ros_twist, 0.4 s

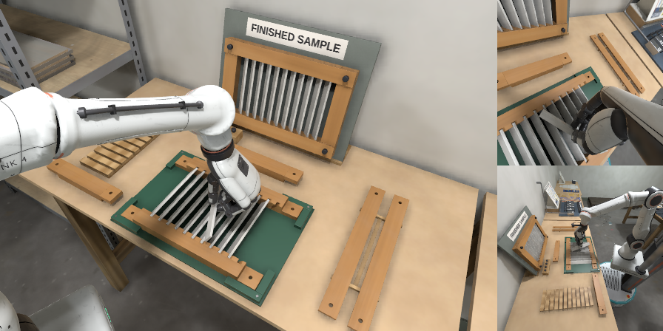R 517 151 84, -34 32 -88, 67 -58 -47, 0, tips 21 55 176, 35 75 179, 9 77 178, -14 61 80, -31 60 73. Base. Camera 283 -320 736, 40 58 -71, 82 -57 0

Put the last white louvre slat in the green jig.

twist: {linear: {x: 0.106, y: -0.210, z: -0.003}, angular: {x: 0.16, y: 0.20, z: -0.64}}
gripper: {position: 0.000}
thumb: {thumb_x: 0.000, thumb_y: 0.000, thumb_z: 0.000}
index: {index_x: 0.000, index_y: 0.000, index_z: 0.000}
middle: {middle_x: 0.000, middle_y: 0.000, middle_z: 0.000}
ring: {ring_x: 0.000, ring_y: 0.000, ring_z: 0.000}
little: {little_x: 0.000, little_y: 0.000, little_z: 0.000}
cmd_vel: {linear: {x: 0.000, y: 0.000}, angular: {z: 0.000}}
